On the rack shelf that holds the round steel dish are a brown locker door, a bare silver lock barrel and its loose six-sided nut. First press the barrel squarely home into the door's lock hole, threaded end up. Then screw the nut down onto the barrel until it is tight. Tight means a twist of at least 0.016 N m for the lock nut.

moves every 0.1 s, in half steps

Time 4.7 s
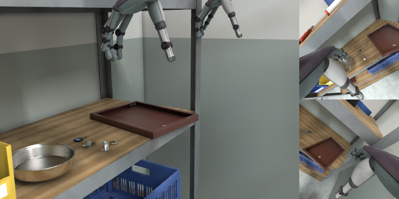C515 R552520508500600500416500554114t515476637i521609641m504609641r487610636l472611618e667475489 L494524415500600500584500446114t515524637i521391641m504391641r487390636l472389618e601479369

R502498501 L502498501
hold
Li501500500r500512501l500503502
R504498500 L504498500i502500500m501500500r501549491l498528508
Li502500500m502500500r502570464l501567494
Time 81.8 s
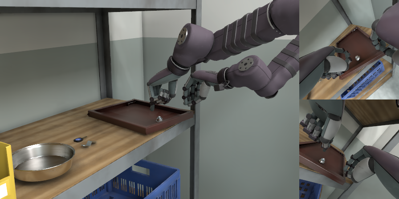C515 R528574505461582541443443559000t514539638i521547642m504545640r487546636l473548621e648498479 L509576482500600500573500432000t535411606i530382640m505469567r491471561l479469556e582504389

R558468470486490481500t502508497i499493496 L495494524501476503500
R576458462482488475500 L491498533500468504500
R585442468477488471500t501502500i499495498m501499499 L491500537500464504500
R585428479476486469500t501498501i499497499 L488500538501462503500e485512541
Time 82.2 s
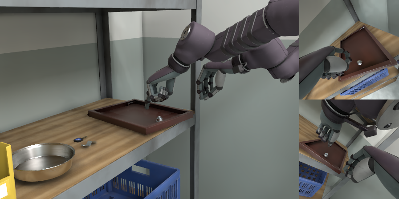C515 R542566498472592527431461561000t514540638i521547642m504545641r487547636l473549621e663495484 L507575488498600500585502448000t535411606i530382640m505469567r491471561l479469556e582504395

R578414500476486469500m500500499 L489500537503462503500e479516539
R567406515476486469500i500497498 L487500536502462505500e479518541
R559400529474486468500 L489500537502462505500
R553400535474486468500m500499500 L489500537500462504500
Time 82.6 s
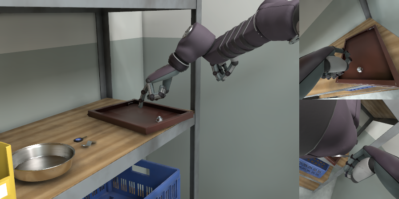C515 R554552499486598513422481559000t514539639i522547641m504546640r487547636l473549621e676495491 L505576493496600501594504467000t535411606i530382640m505469567r491471561l479469556e578507402

R545412532479486472500 L491498531501468503500
R535430525483488478500 L495498524501474503500
R522456515490492487500t500500499 L497498512
hold
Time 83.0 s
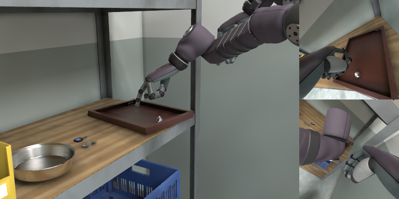C515 R561539504499600500416499554000t514538638i522547641m504545640r487547636l473549621e678495493 L503576498495600501599505484000t535411606i530382640m505469567r491471561l479469556e577509410

R504494502499500497500 L500498500
hold
hold
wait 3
R502500496
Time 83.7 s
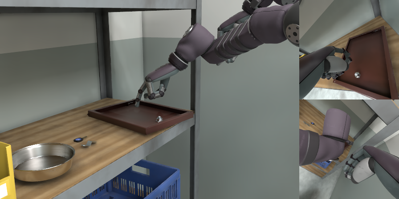C515 R561539504500600500416500554000t514538638i522547641m504545640r487547636l473549621e677495492 L503576498495600501599505484000t535411606i530382640m505469567r491471561l479469556e577510410

hold
hold
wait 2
Lt500507508i499501500m500501504
Lt498530526i497503500m500501522r500500502
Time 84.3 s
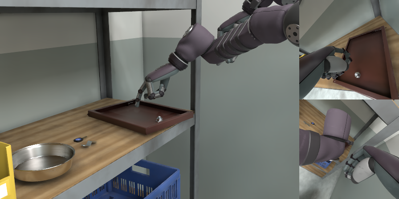C515 R561539504500600500416500554000t514538638i522547641m504545640r487547636l473549621e677495492 L503576498495600501599505484000t535413608i529383640m505469568r491471561l479469556e577510410

Lt490572537i496506500m500472559r501499505l500500502
Lt484594522i496506500m501442563r501498507l499500504
Lt484576503i497504500m501433541r500498507l499500505
Lt490541493l499499504
